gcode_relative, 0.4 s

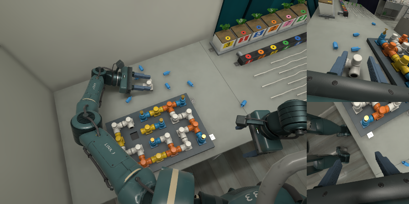R 295 18 165, -5 20 -98, 95 30 1, 80. L 508 397 56, 24 -91 -33, -97 -25 -1, 48. Base. Camera 81 223 798, 41 15 -90, 23 -97 -6

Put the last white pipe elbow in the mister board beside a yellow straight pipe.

T2 G91 G1 X-5.2 Y20.7 Z39.2
